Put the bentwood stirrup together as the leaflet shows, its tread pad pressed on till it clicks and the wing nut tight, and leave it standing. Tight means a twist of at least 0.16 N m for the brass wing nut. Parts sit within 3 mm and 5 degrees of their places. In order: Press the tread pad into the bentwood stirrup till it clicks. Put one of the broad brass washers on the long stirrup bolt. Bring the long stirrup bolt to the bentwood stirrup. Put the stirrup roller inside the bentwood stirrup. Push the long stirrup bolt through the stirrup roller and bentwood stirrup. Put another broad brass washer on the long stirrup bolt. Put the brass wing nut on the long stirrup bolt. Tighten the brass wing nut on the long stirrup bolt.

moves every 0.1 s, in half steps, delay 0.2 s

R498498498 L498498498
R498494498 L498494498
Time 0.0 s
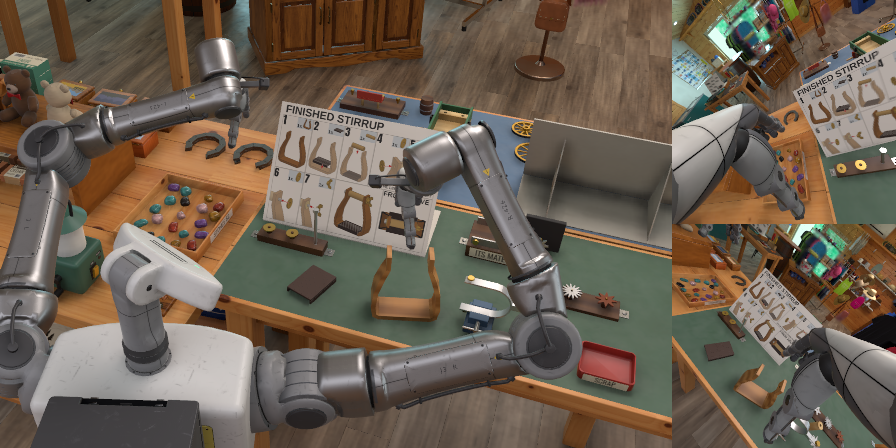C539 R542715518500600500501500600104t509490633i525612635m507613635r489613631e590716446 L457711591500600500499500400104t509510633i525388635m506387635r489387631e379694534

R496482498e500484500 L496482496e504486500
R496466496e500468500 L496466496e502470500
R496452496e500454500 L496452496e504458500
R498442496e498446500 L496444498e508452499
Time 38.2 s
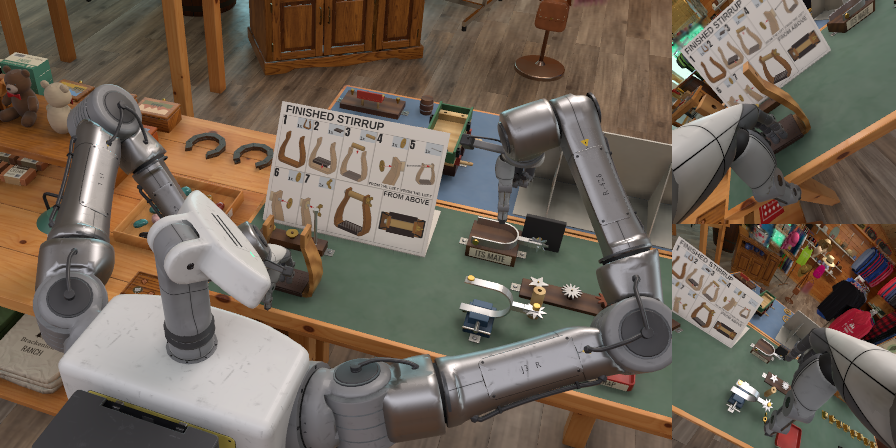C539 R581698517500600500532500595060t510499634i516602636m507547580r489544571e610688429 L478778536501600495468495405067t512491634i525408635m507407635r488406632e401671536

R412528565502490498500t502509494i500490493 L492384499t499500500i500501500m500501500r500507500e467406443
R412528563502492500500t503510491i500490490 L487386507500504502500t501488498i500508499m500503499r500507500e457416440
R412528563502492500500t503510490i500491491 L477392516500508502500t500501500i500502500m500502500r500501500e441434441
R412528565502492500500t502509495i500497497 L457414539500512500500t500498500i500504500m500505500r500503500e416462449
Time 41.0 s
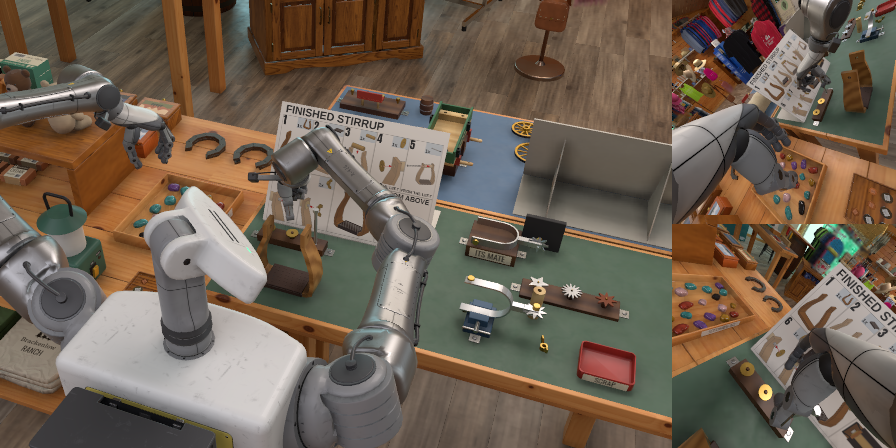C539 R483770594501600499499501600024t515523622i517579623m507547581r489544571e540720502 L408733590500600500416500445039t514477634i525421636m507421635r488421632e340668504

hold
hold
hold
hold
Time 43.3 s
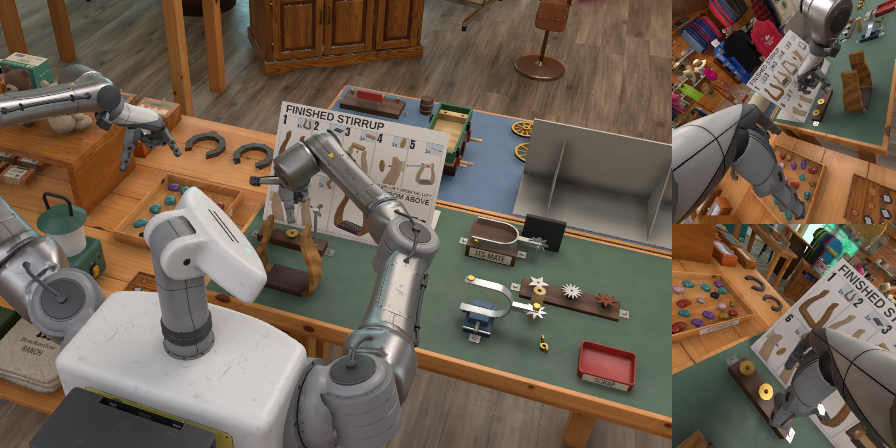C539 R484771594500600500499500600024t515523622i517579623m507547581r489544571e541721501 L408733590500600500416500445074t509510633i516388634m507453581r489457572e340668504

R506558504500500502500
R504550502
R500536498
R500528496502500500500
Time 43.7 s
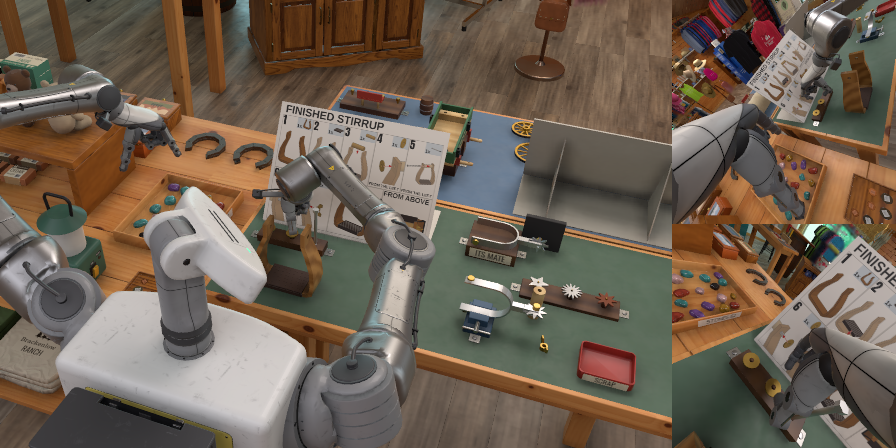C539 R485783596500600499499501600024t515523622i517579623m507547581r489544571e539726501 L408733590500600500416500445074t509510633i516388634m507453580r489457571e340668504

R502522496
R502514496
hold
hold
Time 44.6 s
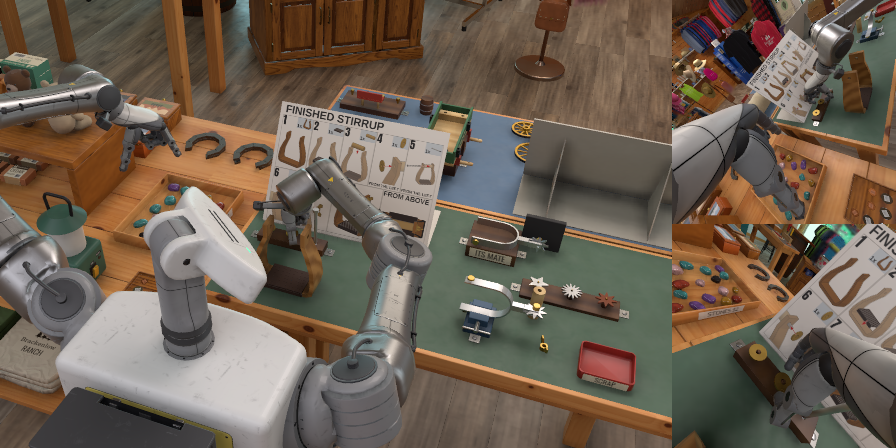C539 R485788595500600500499500600019t516526622i517576623m507547581r489544571e539729500 L408733590500600500416500445074t509510633i516388634m507453580r489457571e340668504

Rt501505500i501496500
Rt501505500i500496500
Rt500499500i500496500
Rt500499500i500499500
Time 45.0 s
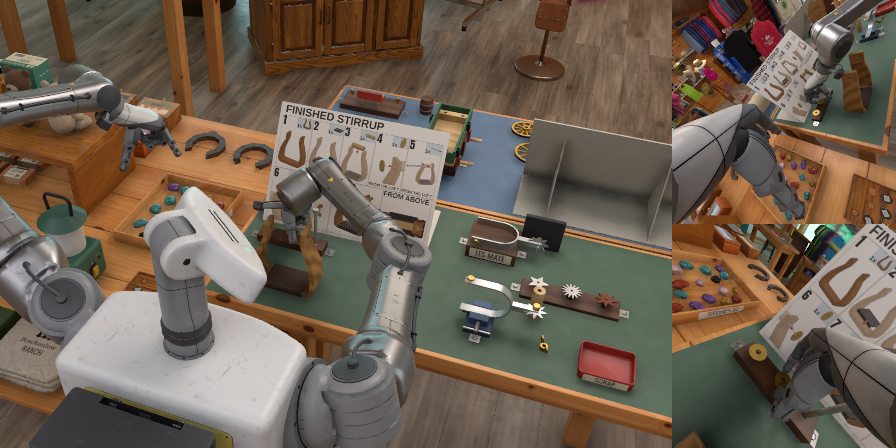C539 R485788595500600500499500600012t516531622i518571623m507547581r489544571e539729500 L408733590500600500416500445074t509510633i516388634m507453580r489457571e340668504

Rt500503499i500498499m500500499r500500499
Rt501507498i501497498m500500496r500500497
Ri500497499
Rt500505499i500497499m500500496r500500497
Rm500500497r500500497
Rt500504499m500500497r500500497
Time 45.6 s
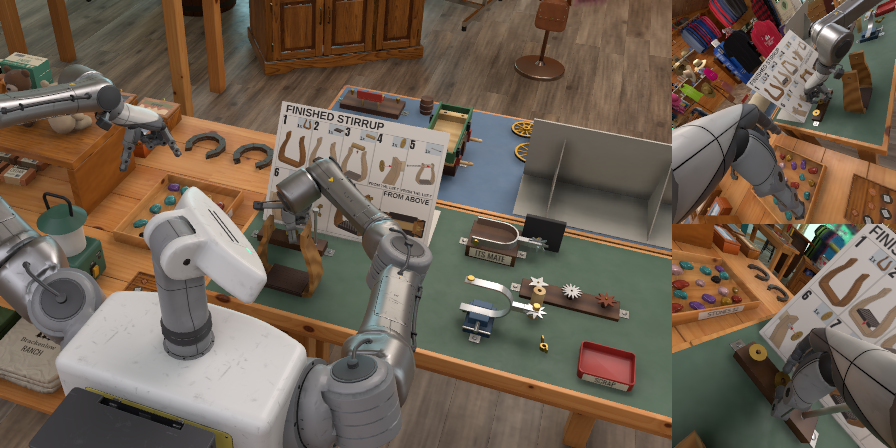C539 R485788595500600500499500600010t517532622i518570623m507547577r489544569e539729500 L408733590500600500416500445074t509510633i516388634m507453580r489457571e340668504

Rt500504499m500500497r500500497
R502490498t500504499m500500497r500501498e494506501
R502480498t500504499m500500499
R500464498t500505499i500497499
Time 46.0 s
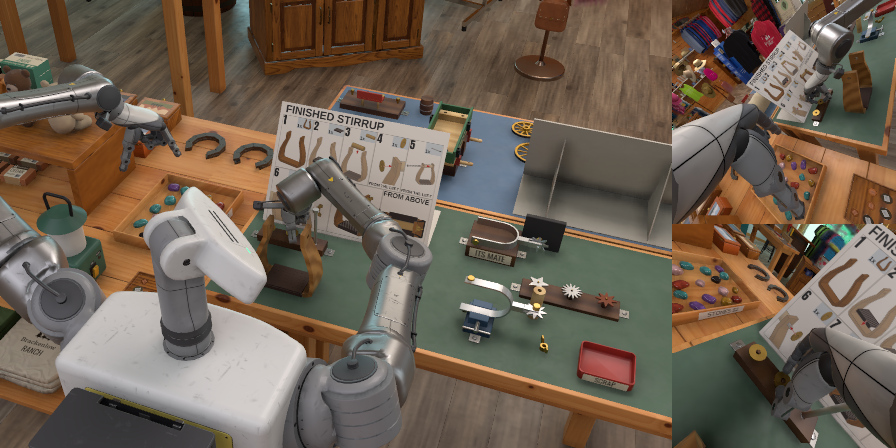C539 R485788595500600500499500600010t517532622i518570623m507547573r489544565e539729500 L408733590500600500416500445074t509510633i516388634m507453580r489457571e340668504

R500446496500500502500t500505499m500500501
R505432492501502510500t500504499r500500501
R509420489502506520500t500504499i501495499
R513412487501508530500t500504500
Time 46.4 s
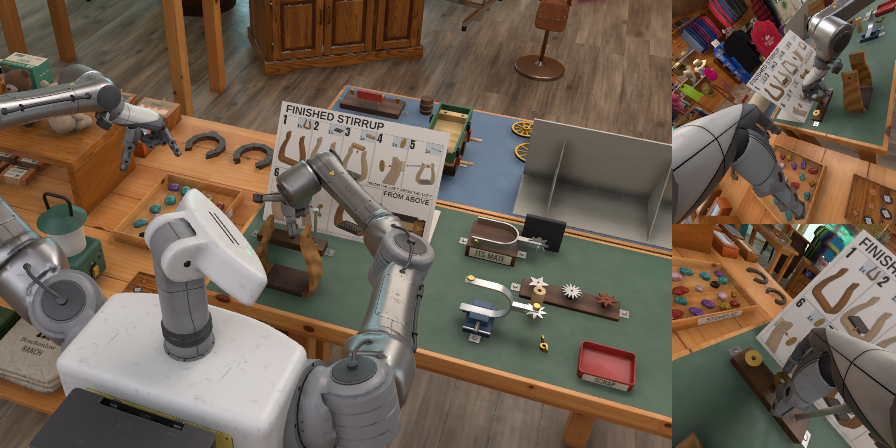C539 R485780596499600500500500600009t517533622i518570623m507547573r489545564e542725501 L408733590500600500416500445074t509510633i516388634m507453580r489457571e340668503

R513410485501510536500
R513410483503510540500
R516412481503510540500t500504498e544512482 L502498498t500497501i500501501
R520420476503510540500e546518478 L520498498500498500500t501494501i500504501
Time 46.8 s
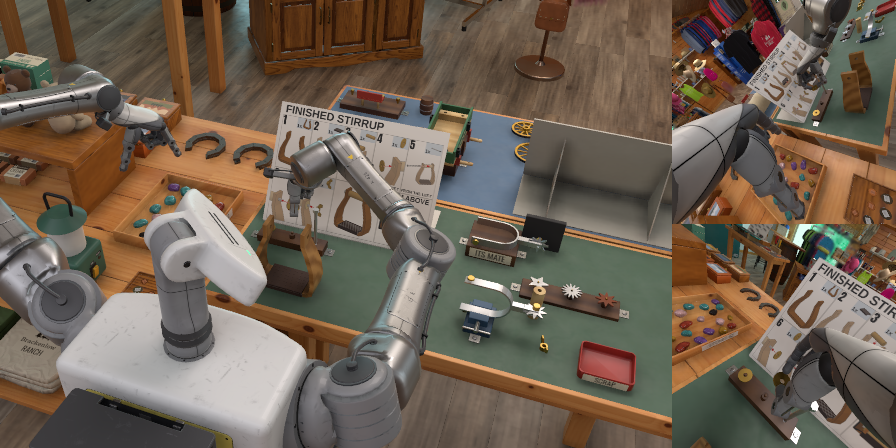C539 R486762593477597503506499600009t517533623i518570624m507547573r489545565e553722498 L408733590500600500416500445074t509510633i516388634m507453580r489457571e340668503

R525430470503510538500 L546500498500496500500t502491500i500508501
R533440461503510538500 L576500498500494500500t502490500i500509500
R540450451503508540500 L598500500500494500500t502490500i500506499e557474541
R547462442503508540500 L608500499502492500500t502490500i500504498e569468544
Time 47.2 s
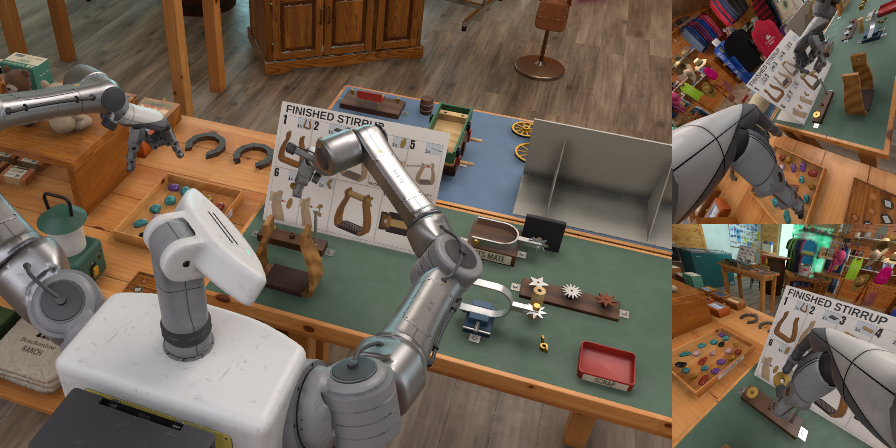C539 R489746589452588508514498599009t517533622i518570624m507547573r489545565e564726491 L414734590500600500417500444061t510502634i516397637m507453580r489457571e344666507

R554474434503510540500t500504499 L610502499502492500500t502490500i500505499e575468544
R556480428503510540500 L608502499502492500500t502490500i500508500
R557482424503508540500 L608502499502492500500t502489500i500510500
R557484424501508540500t500504500 L608502499502490498500t502490500i500511500e589476540
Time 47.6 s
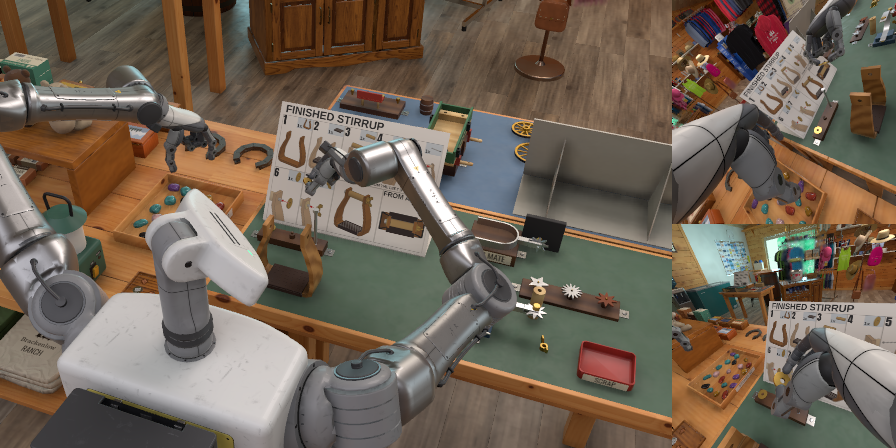C539 R498738577431571514521501598009t517533622i518570624m507547573r489545565e579736478 L436734591500600500420500440045t512490634i516404635m507453580r489457571e359660515

R557486424501508540500t500504500 L608502499500490498500t502491500i500511500e595476536
R557486424503508540500t500504499i501495498 L608500501500492500500t501493500i500511500e597480534
R557486422503508538500t500504499 L608500501502492500500t501494500i500510500e600486532
R557486424503510538500t500504499 L608504501502492498500t499501500i500503500e600492528
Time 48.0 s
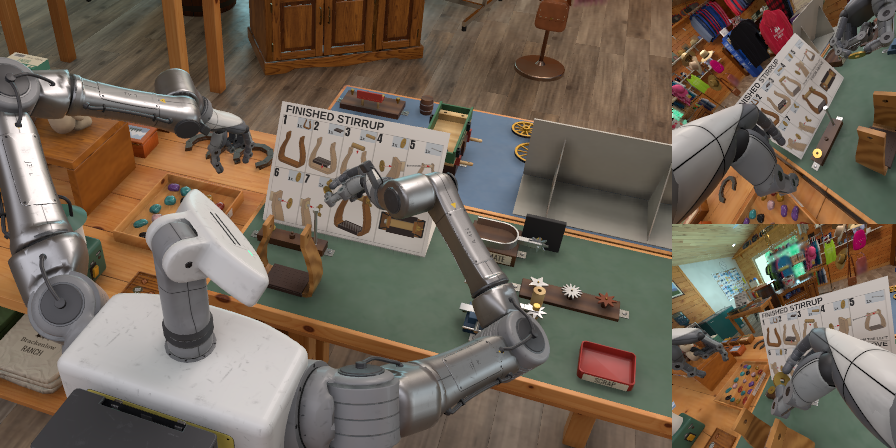C539 R509734562415549521527505596009t517533623i518570624m507547573r489545565e590748460 L458735591500600499425499434026t514478634i516418635m507453580r489457571e377654522

R555486424503510540500t500505498i501494497 L606506501502492498500e602498525
R553486424503508540500t500505498r500500499e508566404 L596516500502494498500t500501500i500502500e596506524
R552486426503508540500t500506498i501493497m500500499r500501498 L584530499502494498500t501496500
R546488434503508536500t500508498i501491497m500501498 L568544498e562536529
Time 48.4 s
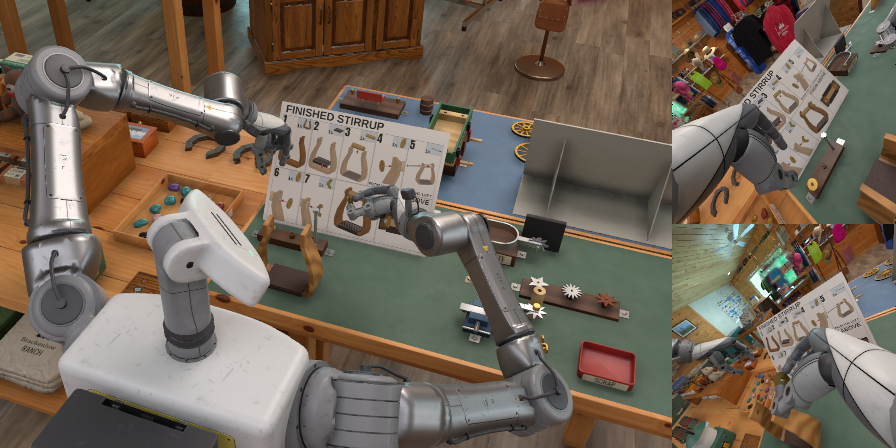C539 R520730547407524528532511594009t517533622i518570624m507547573r489545565e595759440 L480736592499600499428499430023t514477634i517423635m507453580r489457571e397653526

R537490443503506530500t500509498m500501497r500501498 L554552499i500504499e545552534
R521494464502504520500t500510497i501490496r500501498 L542552500t500501500i499500500e538548529
Rt500510497i502489495m500500498 L534546501t500499500i500501500
Rt500510497m500500498r500501498 L520530500t500494499i500506499m500500498r500500498
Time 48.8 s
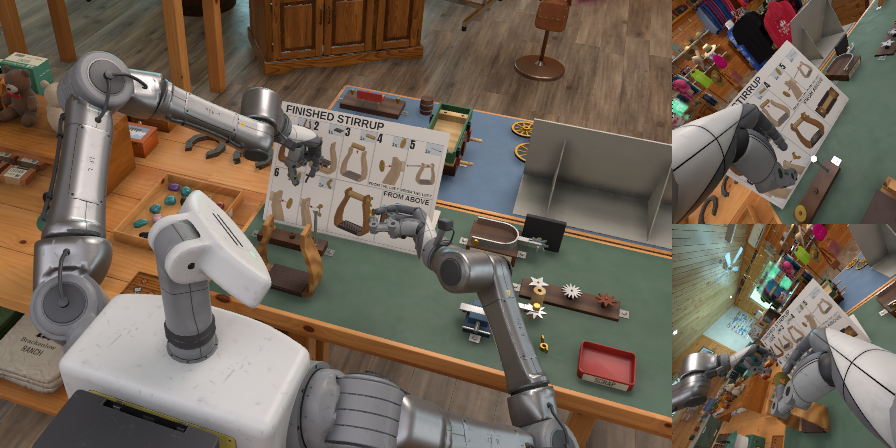C539 R530727535406502534534517593009t517534622i518570624m507548570r489546563e595768424 L495746591499600500430499429017t515473634i517427635m507453580r489457571e407660532

Rt500510497 Lt500500501i500501500m500501500r499500500
Rt500510497 L498500498t500501500i500499500m500500501r500500501
Rt500510497 L496496496500500500500m500500501r500500501
Rt500510497
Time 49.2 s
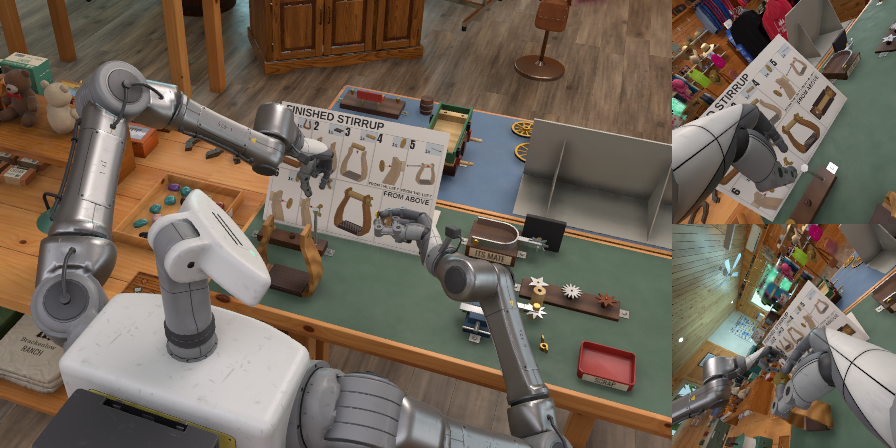C539 R530727534406500534534517593009t517534622i518570624m507548568r489547561e594768424 L499751592500600500430500429014t515471634i517429635m507453580r489457571e410663533

Rt500510497
Rt500510497
Rt500510497 L496500500
Rt500510497
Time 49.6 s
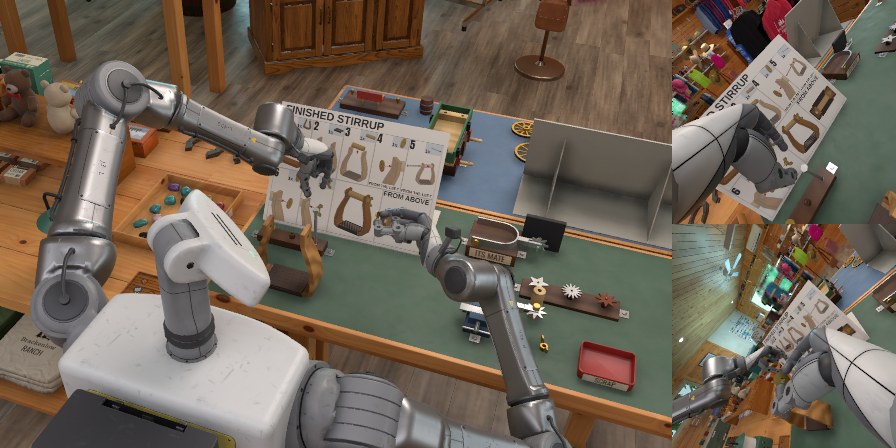C539 R530727534406500534534517593009t517534622i518570624m507548568r489547560e594768424 L499751591500600500430500429016t515473634i517427635m507453580r489457571e410663533

R492498499t500510497
R492498499t500510497
Rt500510497
Rt500510497
Rt500510497
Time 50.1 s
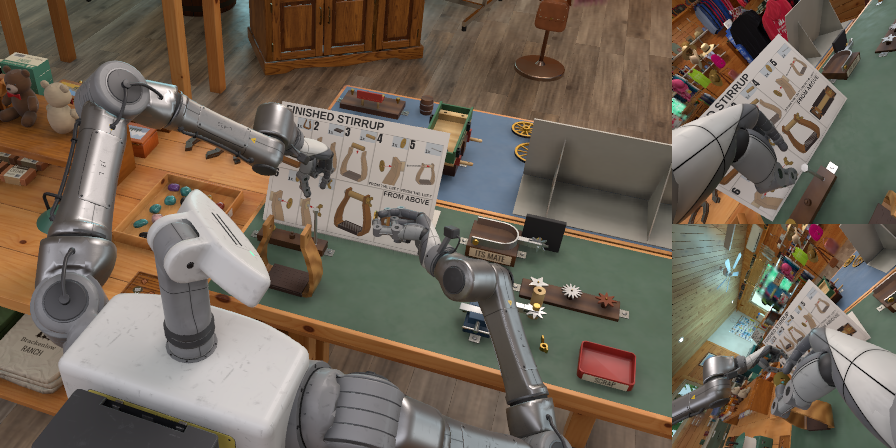C539 R529727534406500534534517593009t517534622i518570624m507548568r489547560e594768424 L499751592500600500430500429016t515473634i517427635m507453580r489457571e410663533

Rt500510497 L498500496
Rt500510497 L499520494500502500500
Rt500510497 L499542492500506500500
Rt500510497 L499552492500506498500
Rt500510497 L497550494500504498500
Rt500510497 L496540496
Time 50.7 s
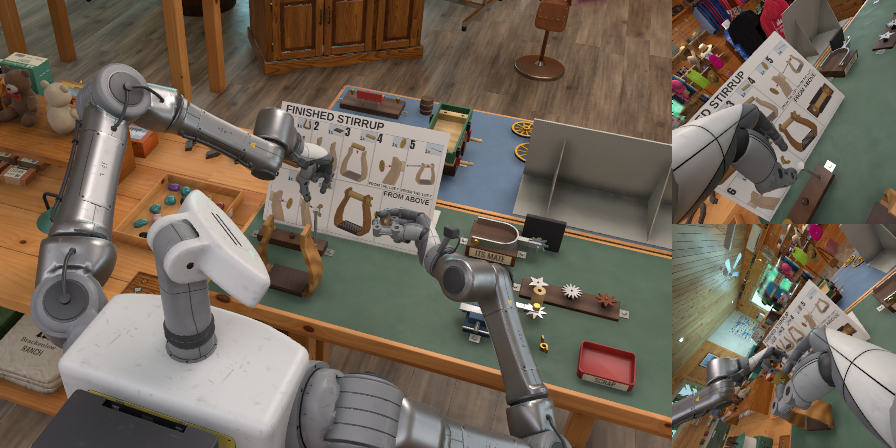C539 R530727534406500534534517593009t517534622i518570624m507548568r489547560e594768424 L499757591499600500428499431017t515473634i517427635m507453580r489457571e410667535

Rt499510497 L496530496
Rt499510497 L498516496e508514505
Rt499510497 Le508506503
Rt499510497
